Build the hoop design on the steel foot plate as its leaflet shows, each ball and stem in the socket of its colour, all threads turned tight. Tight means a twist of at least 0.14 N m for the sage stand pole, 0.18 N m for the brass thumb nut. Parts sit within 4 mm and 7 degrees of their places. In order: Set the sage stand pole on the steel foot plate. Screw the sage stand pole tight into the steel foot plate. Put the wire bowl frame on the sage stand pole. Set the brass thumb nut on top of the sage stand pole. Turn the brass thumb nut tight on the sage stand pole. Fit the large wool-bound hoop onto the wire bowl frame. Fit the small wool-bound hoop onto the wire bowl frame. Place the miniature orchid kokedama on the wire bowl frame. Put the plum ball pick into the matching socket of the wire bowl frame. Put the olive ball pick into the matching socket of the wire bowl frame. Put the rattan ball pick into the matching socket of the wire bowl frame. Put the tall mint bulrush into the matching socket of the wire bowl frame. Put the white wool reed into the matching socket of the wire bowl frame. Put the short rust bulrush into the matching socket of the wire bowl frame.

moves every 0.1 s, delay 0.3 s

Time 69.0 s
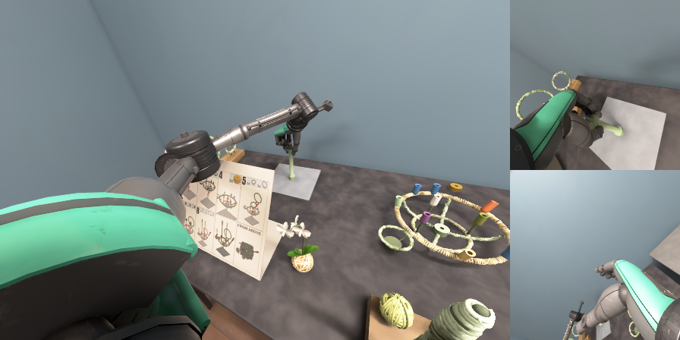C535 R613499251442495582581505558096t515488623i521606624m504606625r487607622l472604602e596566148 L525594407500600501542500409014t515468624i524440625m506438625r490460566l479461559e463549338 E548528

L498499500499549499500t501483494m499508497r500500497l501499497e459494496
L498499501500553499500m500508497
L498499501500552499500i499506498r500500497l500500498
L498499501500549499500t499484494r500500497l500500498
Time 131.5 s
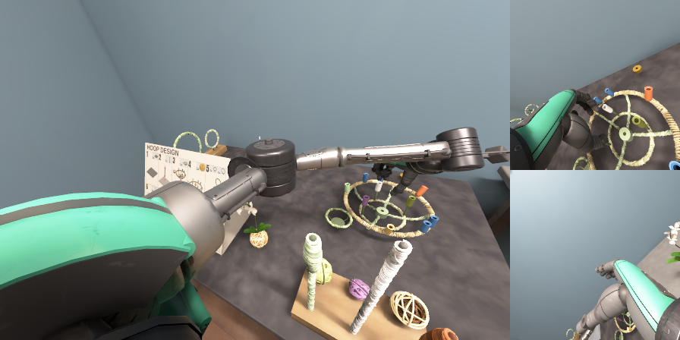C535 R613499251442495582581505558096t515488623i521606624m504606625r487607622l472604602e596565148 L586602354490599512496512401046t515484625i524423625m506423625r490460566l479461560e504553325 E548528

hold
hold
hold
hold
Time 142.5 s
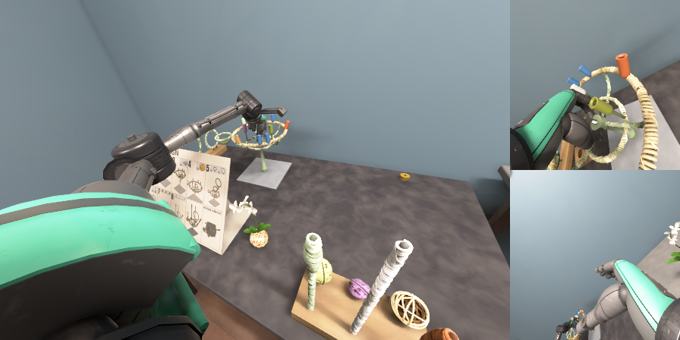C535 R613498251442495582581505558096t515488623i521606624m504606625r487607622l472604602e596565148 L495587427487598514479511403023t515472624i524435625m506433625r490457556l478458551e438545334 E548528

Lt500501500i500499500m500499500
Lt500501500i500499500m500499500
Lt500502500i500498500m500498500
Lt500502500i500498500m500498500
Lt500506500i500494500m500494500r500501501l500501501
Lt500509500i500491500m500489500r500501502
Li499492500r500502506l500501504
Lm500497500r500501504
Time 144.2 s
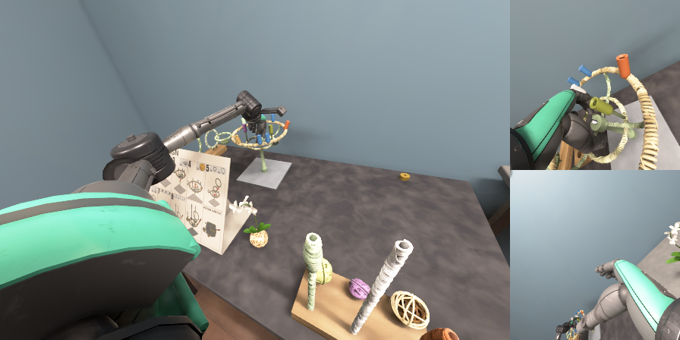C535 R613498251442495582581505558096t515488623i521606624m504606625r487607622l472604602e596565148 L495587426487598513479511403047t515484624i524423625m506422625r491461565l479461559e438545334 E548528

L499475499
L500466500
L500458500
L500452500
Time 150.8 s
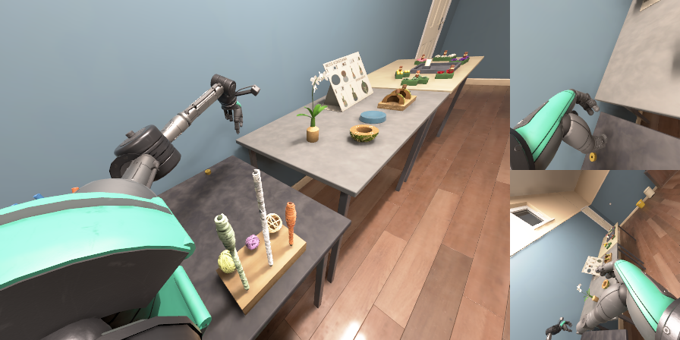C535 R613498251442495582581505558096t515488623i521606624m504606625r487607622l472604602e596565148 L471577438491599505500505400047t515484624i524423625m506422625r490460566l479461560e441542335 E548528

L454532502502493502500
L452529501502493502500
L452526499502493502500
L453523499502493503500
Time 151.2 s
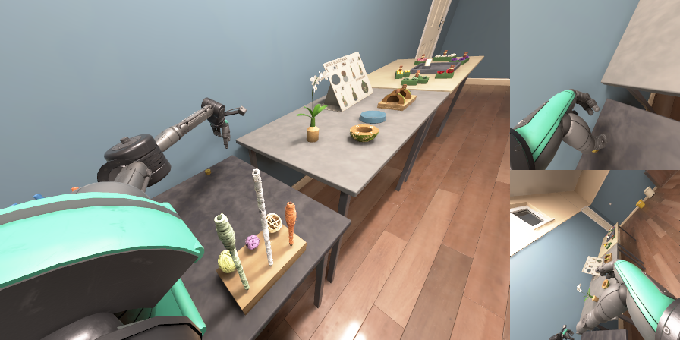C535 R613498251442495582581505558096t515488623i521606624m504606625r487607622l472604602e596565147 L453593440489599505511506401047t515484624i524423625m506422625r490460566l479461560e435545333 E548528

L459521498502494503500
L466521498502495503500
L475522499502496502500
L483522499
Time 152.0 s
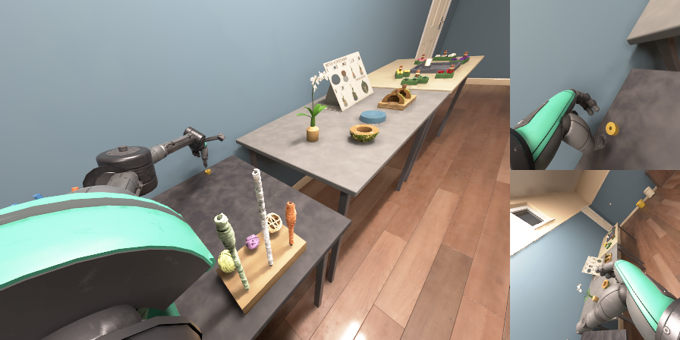C535 R613498251442495582581505558096t515488623i521606624m504606625r487607622l472604602e596565147 L423613439482598508525512404047t515484624i524423625m506422625r490460566l479461560e429549330 E548528

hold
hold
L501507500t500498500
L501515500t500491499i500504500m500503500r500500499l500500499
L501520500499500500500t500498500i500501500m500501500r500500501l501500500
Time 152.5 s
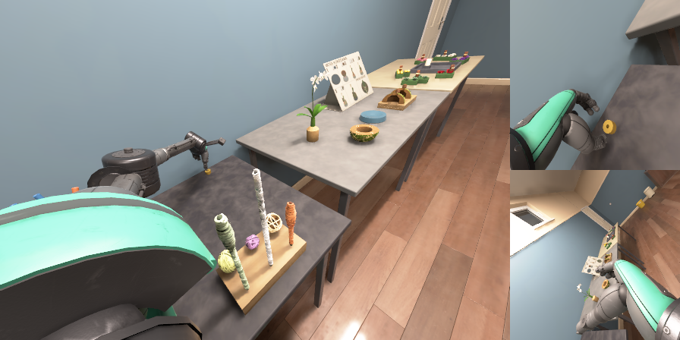C535 R613498251442495582581505558096t515488623i521606624m504606625r487607622l472604602e596565148 L422616439482598508525513404047t515484624i524423625m506422625r490460566l479461560e430550330 E548528

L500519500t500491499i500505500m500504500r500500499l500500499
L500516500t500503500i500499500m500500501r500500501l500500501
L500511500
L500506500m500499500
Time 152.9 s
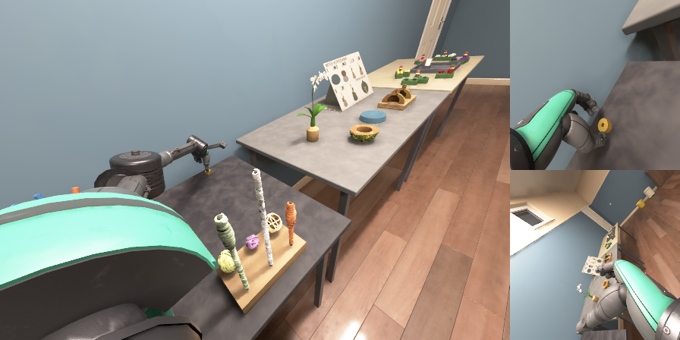C535 R613498251442495582581505558096t515488623i521606624m504606625r487607622l472604602e596565148 L423621439482598507525512404039t515479624i524425625m506424625r490460565l479461559e433553331 E548528

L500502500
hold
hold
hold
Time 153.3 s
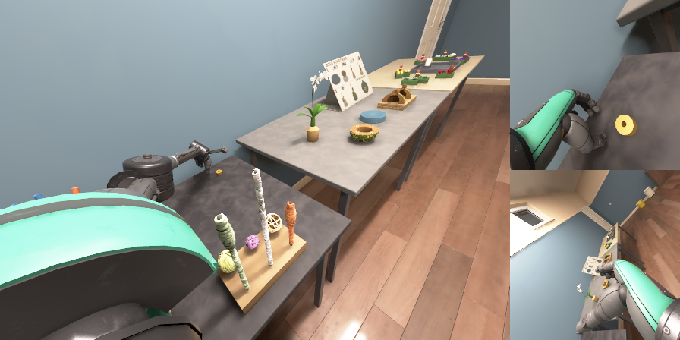C535 R613498251442495582581505558096t515488623i521606624m504606625r487607622l472604602e596565147 L423627439482598507525512404042t515481624i524425625m506424626r490460566l478461560e436556332 E548528

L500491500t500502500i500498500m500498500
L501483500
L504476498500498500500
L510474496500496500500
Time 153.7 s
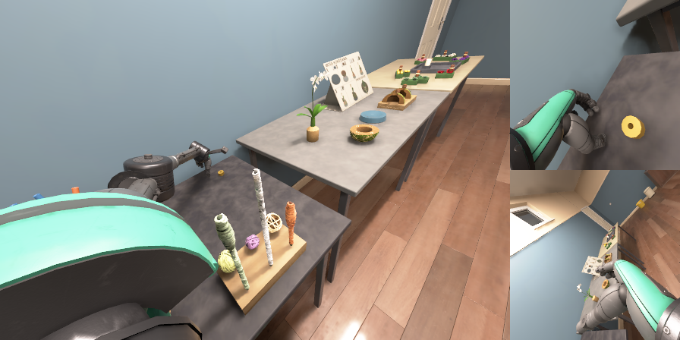C535 R613498251442495582581505558096t515488623i521606624m504606625r487607622l472604602e596565148 L423627439482598507525512404042t515482624i524424625m506425625r490460566l478461560e436556332 E548528

L520475493500492499500
L529479491500488500500
L531484490500488500500
L527490491500489500500
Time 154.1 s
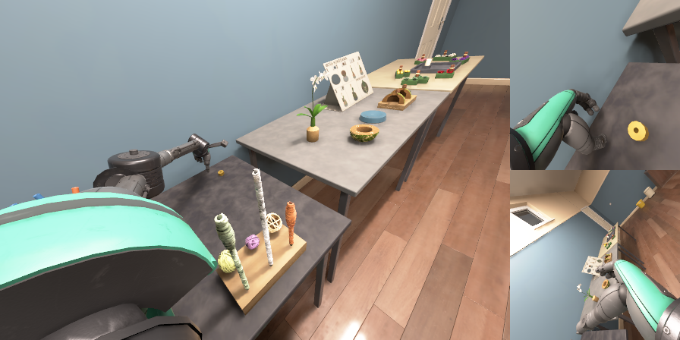C535 R613498251442495582581505558096t515488623i521606624m504606625r487607622l472604602e596565148 L425618439481598507528512405046t515483624i524423625m506423625r490460566l478461560e431551330 E548528

L520500493500491500500
L516509495499493500500
L509513497
L503512498
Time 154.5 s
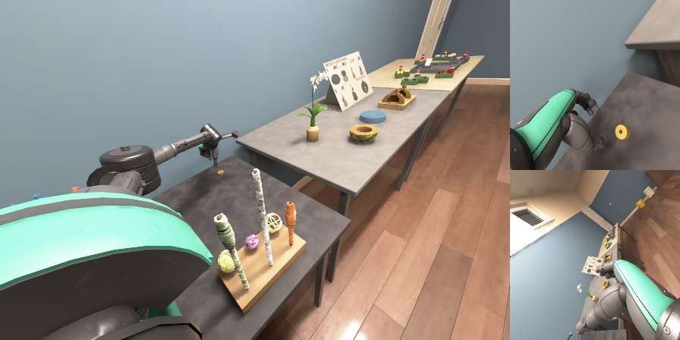C535 R613498251442495582581505558096t515488623i521606624m504606625r487607622l472604602e596565148 L436611435481598505543513411046t515484624i524422625m506423625r490460566l478461560e431549331 E548528

L500507499
hold
hold
hold
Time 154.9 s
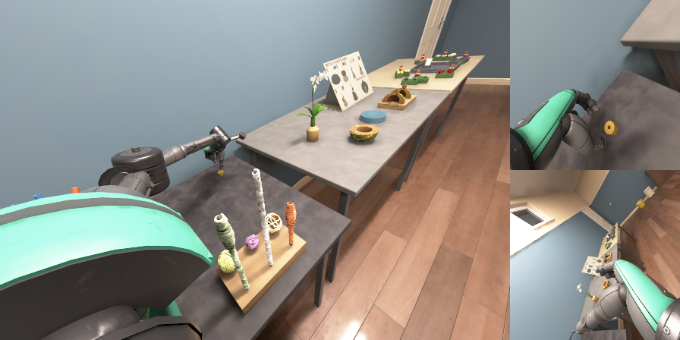C535 R613498251442495582581505558096t515488623i521606624m504606625r487607622l472604602e596565147 L441615433481598503549512414046t515484624i524422625m506423625r490460566l478461560e434551332 E548528

L500507500t500498500m500501500l500500499
L500515500t500492500i500503500m500503500r500500498l500500498
L500520500500499500500t500497500i500501500m500501500r499500500l500500499e509504502
L500520500t500492499i500504500m500504499r500500498l501500499
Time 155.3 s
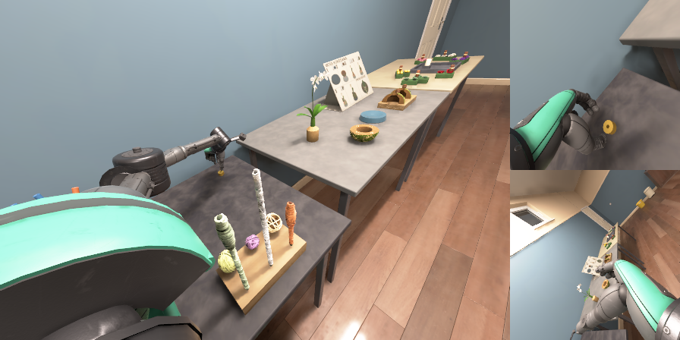C535 R613498251442495582581505558096t515488623i521606624m504606625r487607622l472604602e596565148 L441616433481598503549512413046t515484624i524422625m506423625r490460566l478461560e434551332 E548528

L500516500t500504500i500500501m500499500r500500501l501500501
L500512499m500499500
L500506500i500499500l500500501
hold
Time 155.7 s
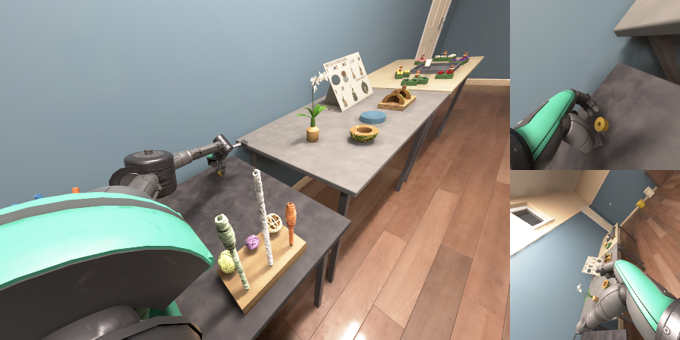C535 R613498251442495582581505558096t515488623i521606624m504606625r487607622l472604602e596565148 L441625433481598502550512414037t515477624i524425625m506426625r490460565l479461559e438554333 E548528

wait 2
Lt500495500i500506500m500505500
Lt500489500i500512500m500511500
Lt500488500i500512500m500511500
Lt500491500i500505500m500506500
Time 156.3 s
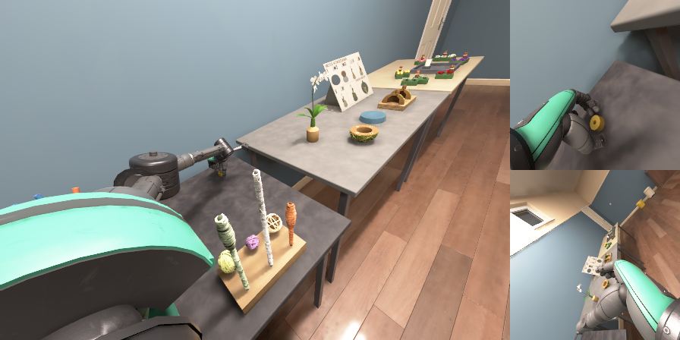C535 R613498251442495582581505558096t515488623i521606624m504606625r487607622l472604602e596565148 L441627433481598502549512414043t515482624i524424625m506424625r490460566l479461560e439555333 E548528

Lt500501500i500503500m500499500
Lt501487496i499507497m500507497r500500499l500500499
Lt503472489i498516495m499515494r500500497l500500497
Lt504466485i497517493m499518492l501500497
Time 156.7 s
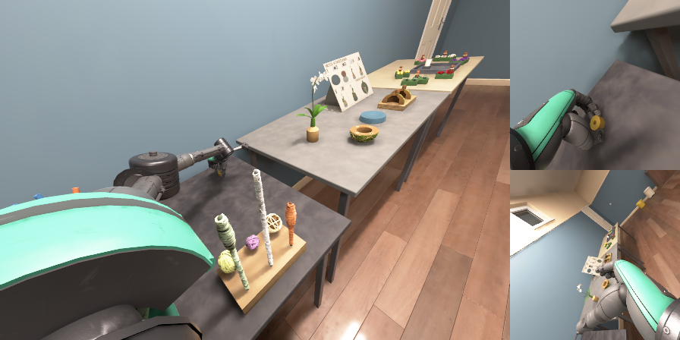C535 R613498251442495582581505558096t515488623i521606624m504606625r487607622l472604602e596565148 L441627433481598502549512414024t515473624i524435626m506433625r490460566l479461560e439555333 E548528

Lt503473490i498513496m499514495r500500497
Li498514495m500515494r500500497l501499498
Lt502474490i498513495l500500498
Lt501476491i498512496m500513495r500500497l500500498
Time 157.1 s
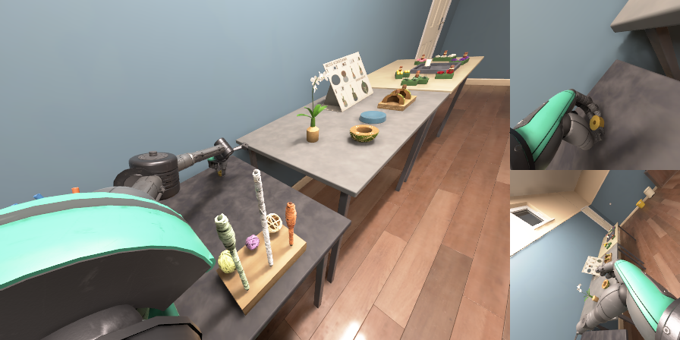C535 R613498251442495582581505558096t515488623i521606624m504606625r487607622l472604602e596565148 L441627433481598502549512414019t516471623i524438625m506434624r490460564l479461557e439555333 E548528

Lt500479493i498510497m500511496r500500497l500500498
L500494500t500481494i499509497m500510496l500499498
L500486500t500483495i498508498m500510497r500499497l500499498
L504476500t500484495m500509497l500499498
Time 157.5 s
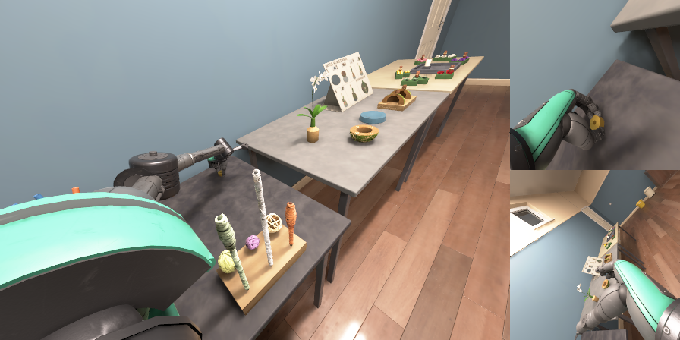C535 R613498251442495582581505558096t515488623i521606624m504606625r487607622l472604602e596565148 L441627433481598502549512414019t516471624i524438625m506435625r490460561l479460555e439555333 E548528

L511468499500501500500t500484495i498507498
L518461498t500482494i499508497m500510496r499499499l500499499
L526457498499501500500t501480494i499510497m500511496l500499499
L531455497498502500500t501476492i498511496m499513495r499498499
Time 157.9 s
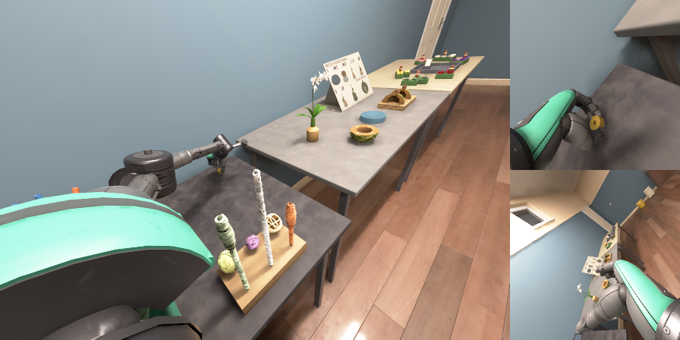C535 R613498251442495582581505558096t515488623i521606624m504606625r487607622l472604602e596565148 L442622433481598502549512414020t515471624i523438625m506435625r491459557l479459552e437553333 E548528

L533453497t501475491i498511496
L533453496498501500500t501474491i498513496m499515494
L533454495498502500500
L533455494
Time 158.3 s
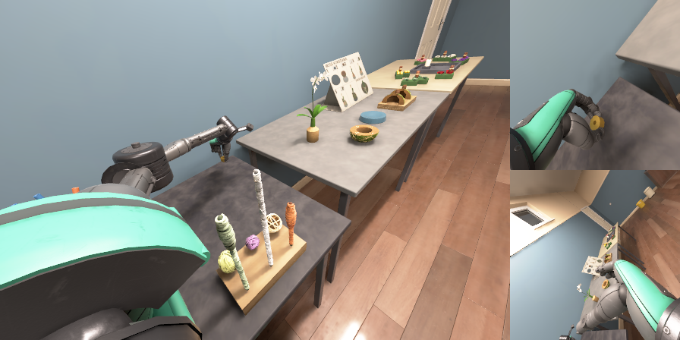C535 R613498251442495582581505558096t515488623i521606624m504606625r487607622l472604602e596565148 L452604433481598502548511413020t515471624i524438625m506435625r490458556l478458551e436549333 E548528

L533454493499501500500t501476492i498511497m500513495
L535455491499502500500t501478493i498509497m500512496e518486505
L534456489500502500500t501480494i498508497m500511496
L533456486500502500500t500482494i499507497m500510496
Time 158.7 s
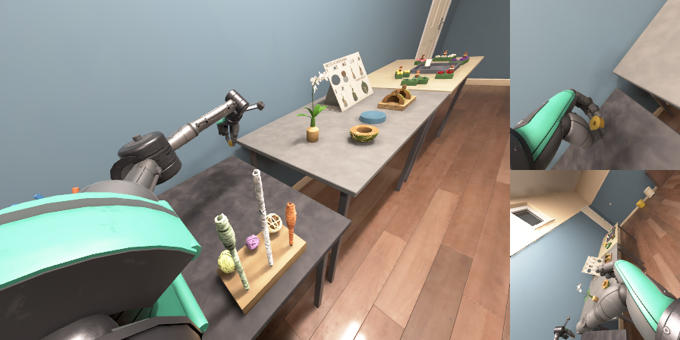C535 R613498251442495582581505558096t515488623i521606624m504606625r487607622l472604602e596565148 L466585431481598500546509412019t515472624i524439625m505435625r490458556l478458551e442545335 E548528

L533457484t500484495m500509496
L531461481501501500500t500485496i499506498
L529467478502501501500t500483495i498507498m500510496
L525474478t501480494i498508498m500511496
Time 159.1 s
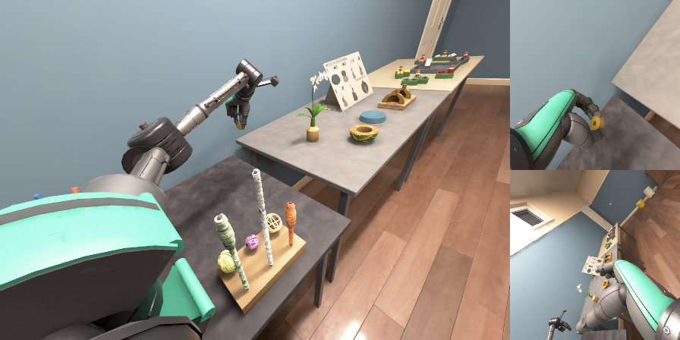C535 R613498251442495582581505558096t515488623i521606624m504606625r487607622l472604602e596565148 L480566426481598501544509410020t515472624i524439625m506435625r490458556l478458551e449539337 E548528

L521480478501501500500t501479493
L518485480501501500500i499509497
L513489484
L509492489500500500500t501480494
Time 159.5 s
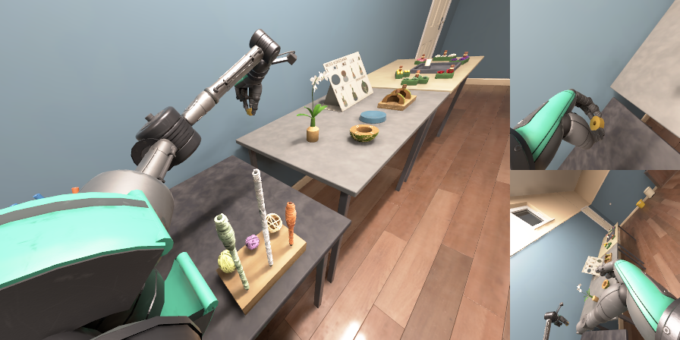C535 R613498251442495582581505558096t515488623i521606624m504606625r487607622l472604602e596565148 L493552418481598503543511410020t515472624i523439625m506435625r490458556l478458551e455536338 E548528

hold
Lt500481495i498508498
Lt500482495i498507498
Lm500510496
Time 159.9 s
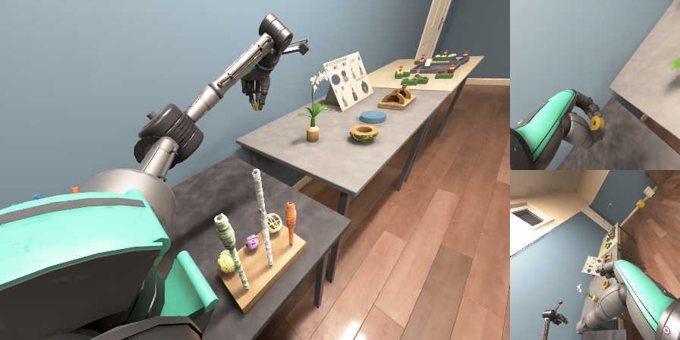C535 R613498251442495582581505558096t515488623i521606624m504606625r487607622l472604602e596565148 L499547411481598504542512410020t515472624i524439625m506435625r490458556l478458551e456535338 E548528

Lt501483495i499507498 B499500503
Lt501484496i499506498m500509497 B498498513
Lt501485496 B497496526
Lt500486496m500508497 B495494540
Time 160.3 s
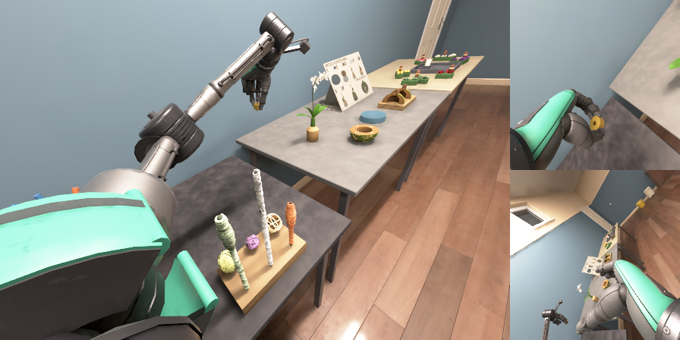C535 R613498251442495582581505558096t515488623i521606624m504606625r487607622l472604602e596565147 L499547411481598504542512410020t515472624i524439626m506435625r490458556l478458551e456535338 E548528

Li499505498 B493493552
B491491562
B490490569
Lt501484495i499506498 B490489574
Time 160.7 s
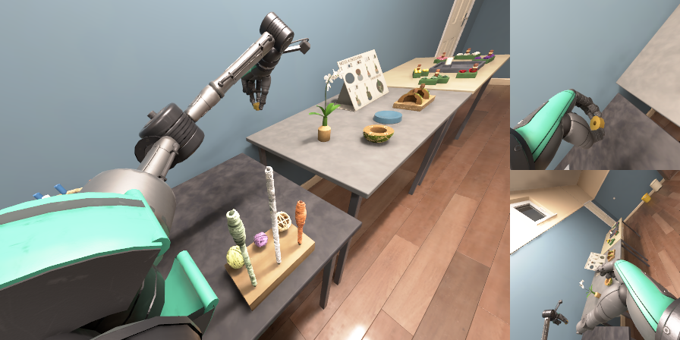C535 R613498251442495582581505558096t515488623i521606624m504606625r487607622l472604602e596565147 L499547411481598504542512410020t515472624i524439625m506435625r490458556l478458551e456535338 E548528

Lt501483495m500509496 B491489576
Li499507498m500510496 B491489574
Lt501482495 B491490568
Lt501481494i498508498m499511496 B491491561
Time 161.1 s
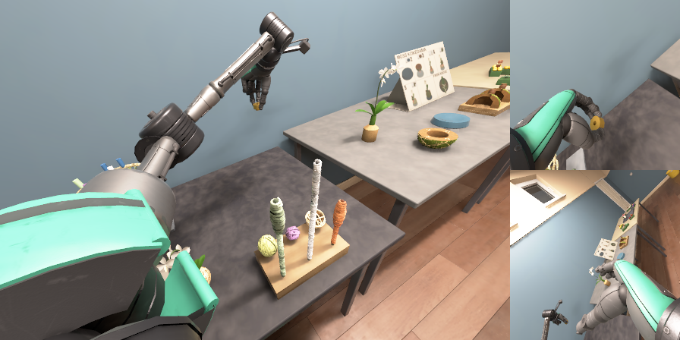C535 R613498251442495582581505558096t515488623i521606624m504606625r487607622l472604602e596565148 L499547411481598504542512410020t515472624i524439625m506435625r490458556l478458551e457535338 E548528

B493492551
B495494539
Lt501483495i499507498m500510496 B497497525
B498499512
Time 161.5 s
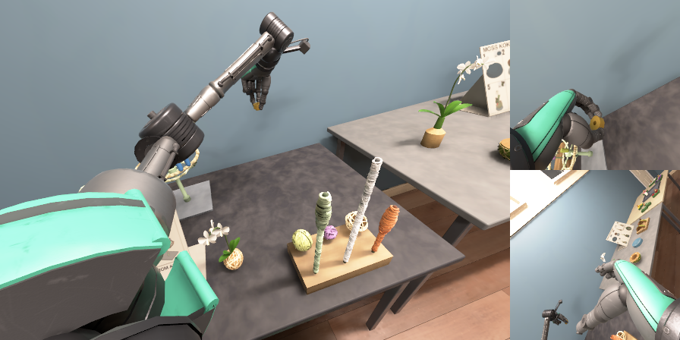C535 R613498251442495582581505558096t515488623i521606624m504606625r487607622l472604602e596565147 L499547411481598504542512410020t515472624i524439625m507435625r490458556l478458551e456535338 E548528

B500500508
Lt501484495 B501501517
B501502530
B502502542
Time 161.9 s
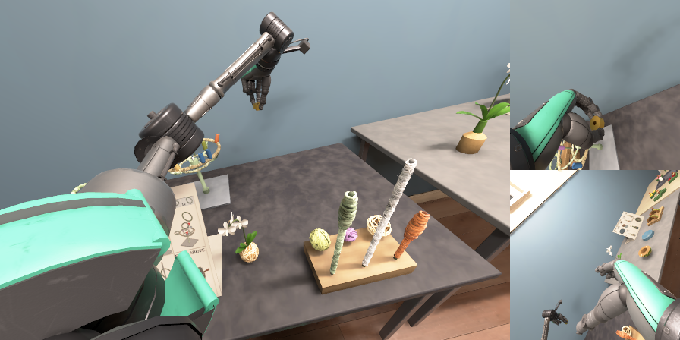C535 R613498251442495582581505558096t515488623i521606624m504606625r487607622l472604602e596565148 L499547411481598504542512410020t515472624i524439626m506435625r490458556l478458551e456535338 E548528

Li499506498m500509497 B502503553
B503503562
B503504569
B503504575
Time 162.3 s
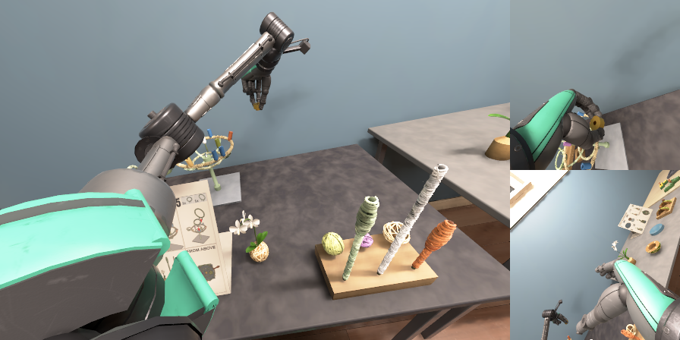C535 R613498251442495582581505558096t515488623i521606624m504606625r487607622l472604602e596565148 L499546411481598504542512410020t515472624i524439626m506435625r490458556l478458551e456535338 E548528

B503504578
B503504578
L500499499 B503504576
B503504572
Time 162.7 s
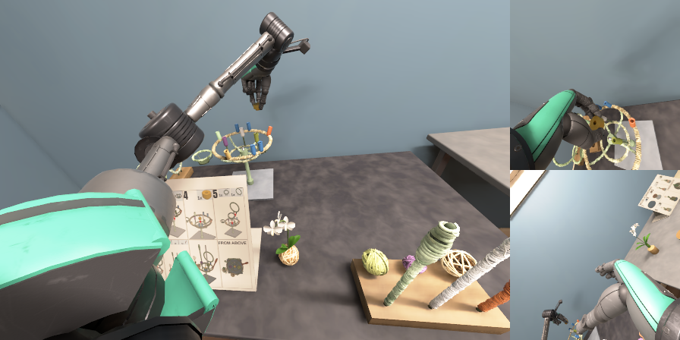C535 R613498251442495582581505558096t515488623i521606624m504606625r487607622l472604602e596565148 L499547411481598504542512410020t515472624i524439626m506435626r490458556l478458551e456535338 E548528

B503504565
B502503556
B502502547
B501502535
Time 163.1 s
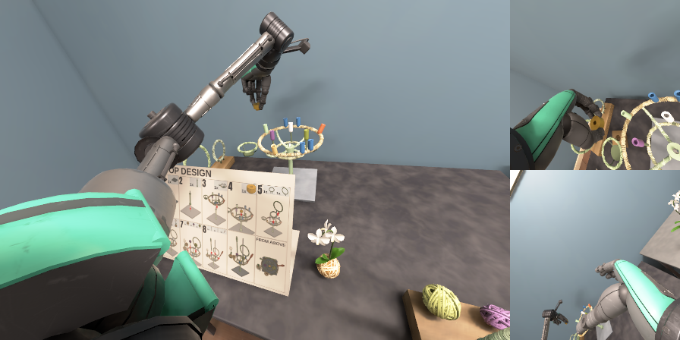C535 R613498251442495582581505558096t515488623i521606624m504606625r487607622l472604602e596565147 L499547410481598504542512410020t515472624i524439626m506435626r490458556l478458551e456535338 E548528

B501501522
Lt502484495i498507498m500510496 B500500510
hold
hold
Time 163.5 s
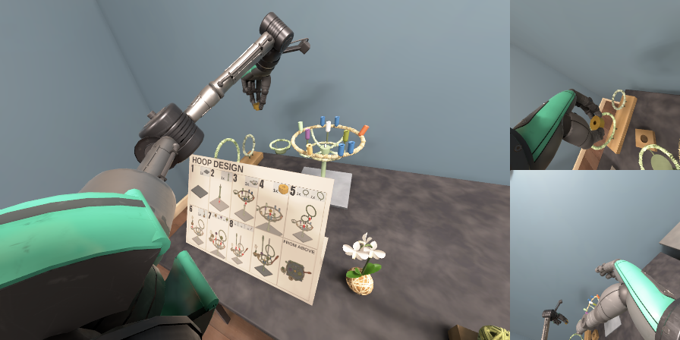C535 R613498251442495582581505558096t515488623i521606624m504606625r487607622l472604602e596565147 L499547410481598504542512410020t515472624i524439626m506435626r490458556l478458551e456535338 E548528

hold
Lt501482495m499510496
hold
hold
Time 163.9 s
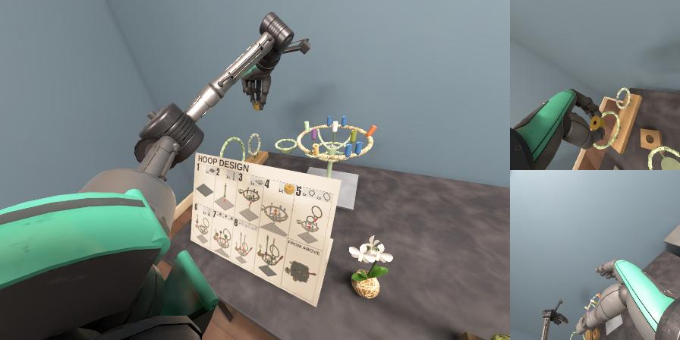C535 R613498251442495582581505558096t515488623i521606624m504606625r487607622l472604602e596565148 L499547410481598504542512410020t516472624i524438626m507435625r490458556l478458551e456535338 E548528

hold
L499499505502501499500
L500500510504503498500
L509501507504507498500t500483495
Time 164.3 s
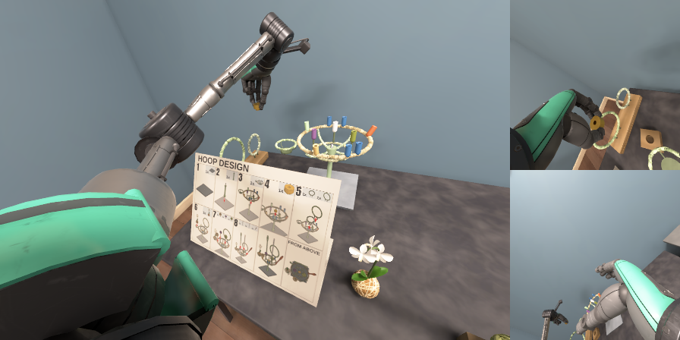C535 R613498251442495582581505558096t515488623i521606624m504606625r487607622l472604602e596565147 L499547410481598504542512410020t516472624i524438626m506435625r490458556l478458551e456535338 E548528

L520501500503511498500
L532501490501514499500
L540502481500517501500
L545503476499518502500
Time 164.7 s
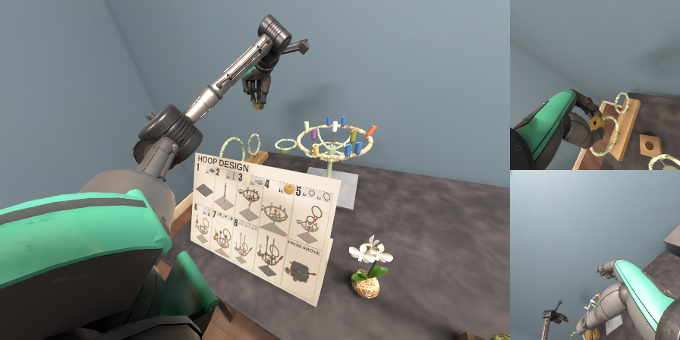C535 R613498251442495582581505558096t515488623i521606624m504606625r487607622l472604602e596565147 L501547413483598509537515408020t516472624i524438626m506435625r490458556l478458551e456536338 E548528

L546505475498518502500
L546507476497518501500e514501500
L546510477498518501500e515500500
L545514478499519501500
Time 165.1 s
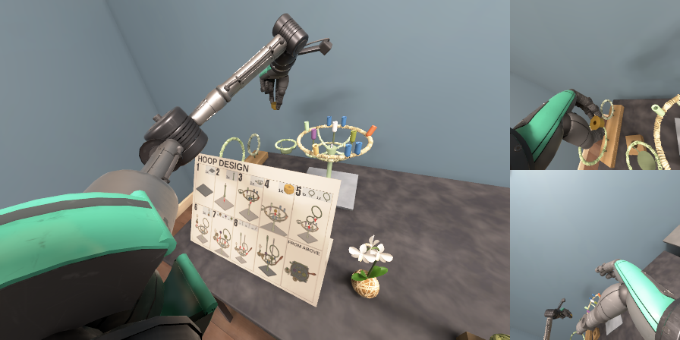C535 R613498251442495582581505558096t515488623i521606624m504606625r487607622l472604602e596565148 L517548407485598513515515402020t515472624i524438626m506435625r490458556l478458551e459537339 E548528

L544519480499519501500
L541521484499517500500
L537523486500516499500
L531525488500514499500
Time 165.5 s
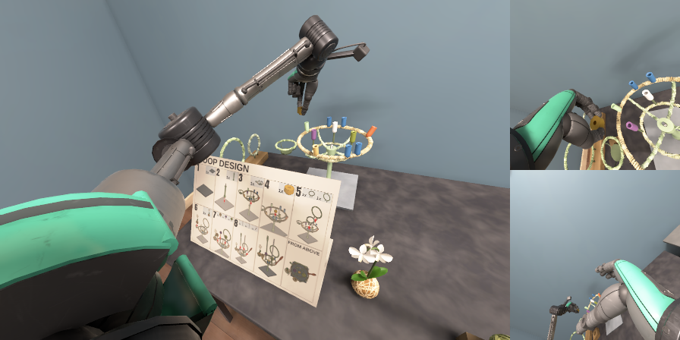C535 R613498251442495582581505558096t515488623i521606624m504606625r487607622l472604602e596565148 L537553398486598514487513402020t515472624i524438626m506435625r490458556l478458551e465538339 E548528

L524525490500511499500
L515525493500507499500t499484495
L508523497500504499500
L503519499e496505500
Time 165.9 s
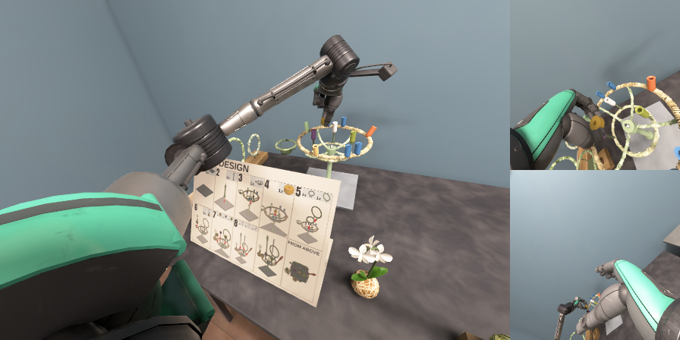C535 R613499251442495582581505558096t515488623i521606624m504606625r487607622l472604602e596565148 L553563391489598517465512407020t515472624i524438626m506435625r490458556l478458551e471543338 E548528

L501514500
L500507500500500500500
hold
hold
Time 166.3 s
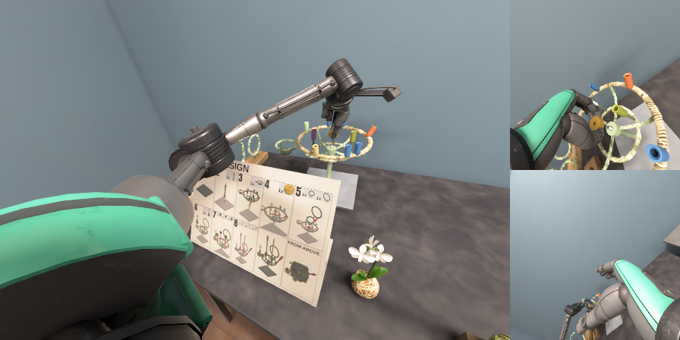C535 R613498251442495582581505558096t515488623i521606624m504606625r487607622l472604602e596565148 L558573390491598517458512410020t514472624i524439626m506435625r490458556l478458551e471547338 E548528

hold
hold
hold
L499499500
hold
L499499500t501483495
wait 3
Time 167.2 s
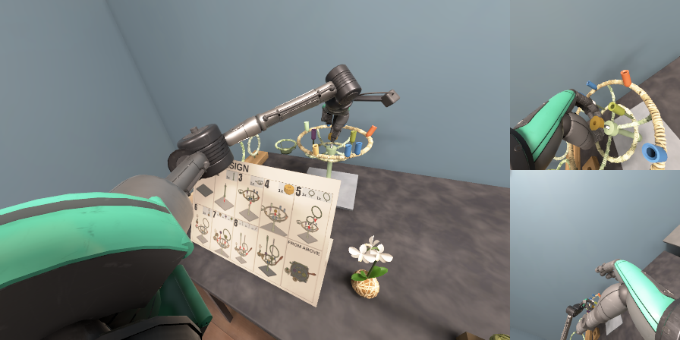C535 R613498251442495582581505558096t515488623i521606624m504606625r487607622l472604602e596565148 L558575390491598517458512410020t514472624i524439626m506435625r490458556l478458551e470547338 E548528

L499502500
L499504501501500500500
L500505501
L500505500501500499500
L500505500501500499500
L499505501
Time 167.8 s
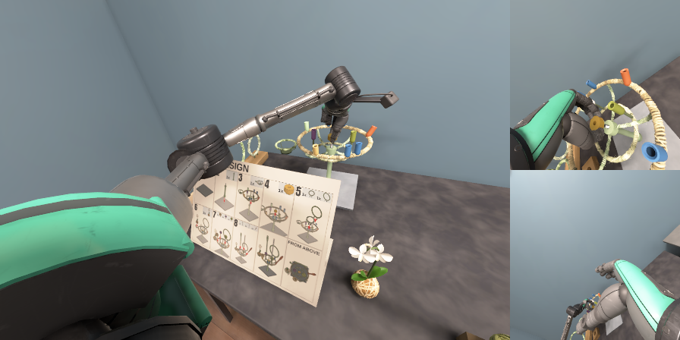C535 R613498251442495582581505558096t515488623i521606624m504606625r487607622l472604602e596565148 L557576390491598518458512410020t514472624i524439626m506435625r490458556l478458551e470547338 E548528

L500505500501500500500
L500505500
L500505500
L499506500
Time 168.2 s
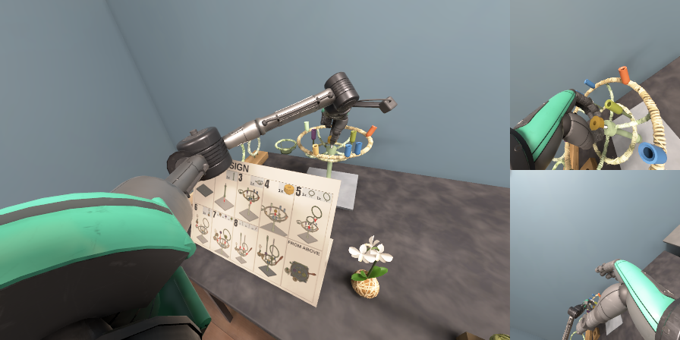C535 R613498251442495582581505558096t515488623i521606624m504606625r487607622l472604602e596565148 L558578390492598519458514410020t514472624i524439626m506435625r490458556l478458551e469548338 E548528

L500498500
L500494500
hold
hold
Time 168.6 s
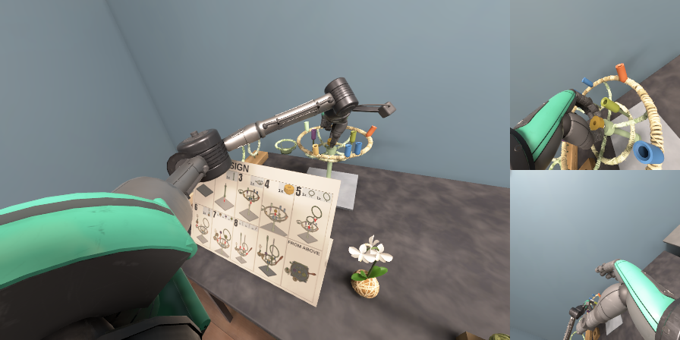C535 R613498251442495582581505558096t515488623i521606624m504606625r487607622l472604602e596565148 L558580390492598520458515410020t515472624i524439626m506435625r490458556l478458551e469549338 E548528

hold
hold
L499496500
L499493500
hold
